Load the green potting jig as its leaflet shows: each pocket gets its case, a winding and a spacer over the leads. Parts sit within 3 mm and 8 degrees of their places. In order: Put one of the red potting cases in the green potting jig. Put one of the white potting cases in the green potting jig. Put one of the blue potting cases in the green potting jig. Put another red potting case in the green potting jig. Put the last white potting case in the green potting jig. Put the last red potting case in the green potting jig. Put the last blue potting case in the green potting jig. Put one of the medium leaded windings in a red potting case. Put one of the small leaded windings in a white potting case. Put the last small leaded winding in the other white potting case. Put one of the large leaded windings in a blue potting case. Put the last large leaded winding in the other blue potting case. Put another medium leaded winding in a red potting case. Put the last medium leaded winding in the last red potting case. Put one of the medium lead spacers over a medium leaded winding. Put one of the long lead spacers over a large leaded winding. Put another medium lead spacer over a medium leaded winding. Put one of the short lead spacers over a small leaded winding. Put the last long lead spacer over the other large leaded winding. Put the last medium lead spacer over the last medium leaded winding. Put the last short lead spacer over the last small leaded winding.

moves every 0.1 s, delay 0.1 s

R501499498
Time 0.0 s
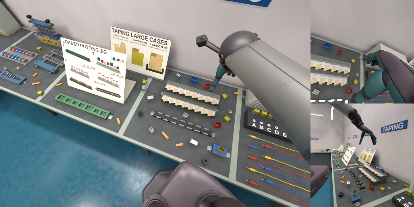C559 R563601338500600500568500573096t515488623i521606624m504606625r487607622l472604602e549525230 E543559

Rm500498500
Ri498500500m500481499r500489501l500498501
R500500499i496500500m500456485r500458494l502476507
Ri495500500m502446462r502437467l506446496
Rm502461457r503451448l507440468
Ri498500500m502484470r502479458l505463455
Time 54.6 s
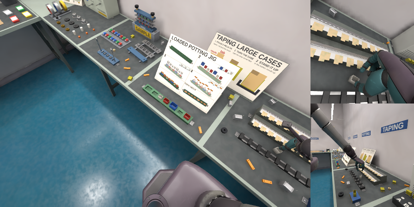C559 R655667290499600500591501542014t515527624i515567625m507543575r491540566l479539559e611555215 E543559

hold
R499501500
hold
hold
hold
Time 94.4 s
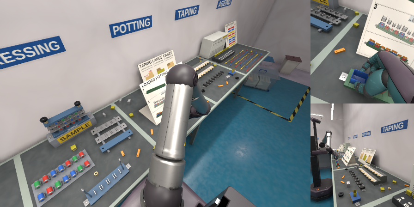C544 R528677382472592472432501573014t515526624i515565626m506544568r490541561l479540555e521562344 E455544

Rt501504500i500496499
Rt500501500i500499500
Rt500499500i500501500
Rt500497500i500503500
Rt500496500i500504500
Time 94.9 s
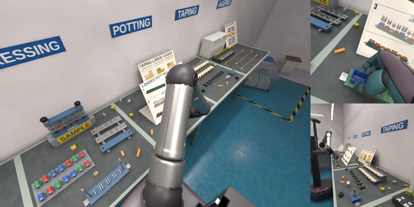C544 R528677382472592472432501573016t515524625i515567626m506544568r490541561l479540555e521562344 E455544

hold
Rt500500499i500503500m500500502r500500502l500500502
Rt500501500l500499503
R500498499500500501500t500498500i500504500m500500502
R500488499m500500502r500500502
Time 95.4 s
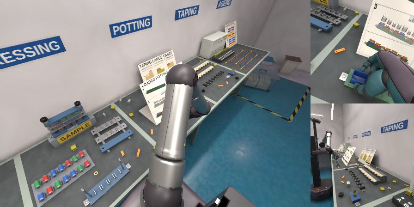C544 R528677382472592472432501573021t515522624i515572626m506544570r490541563l478539558e522562344 E455544

R500475499m500500502l500500501
R499458499m500500504r500500502l500500501e492476479
R497446499500499499500m500500503r500499501e488470472
R488444500502498497500r500499501
R477451501505496492500t500505500i500493499
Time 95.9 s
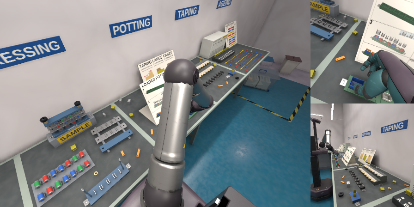C544 R527659382473592473431501572024t515520624i515574626m506543574r490540565l478539559e517552334 E455544

R463465502512491485500
R453477502519487477500t500505500
R443488503524484473500t500503499i500497499m500500499
R439494503526484472500t500499500i500501500m499500500
R439498505528484473500t500503500i500497500m500500499r500500499
